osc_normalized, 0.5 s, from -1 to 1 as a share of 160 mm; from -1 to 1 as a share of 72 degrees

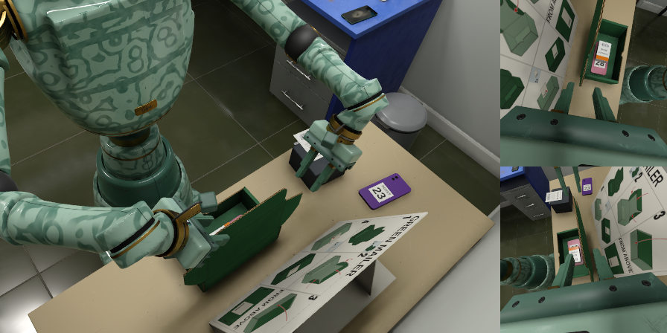R 544 -90 1083, -1 67 -74, 100 0 -1, 36. L 538 170 1012, 1 -50 -87, -100 -1 0, 36. Base. Camera 820 -301 1761, -41 42 -81, 63 77 8

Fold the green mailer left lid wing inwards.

[-0.019, 0.218, -0.226, 0.002, -0.039, 0.007, 0.35, 0.024, -0.147, -0.258, -0.003, 0.007, -0.016, 0.35, 0.000, 0.000, 0.000]
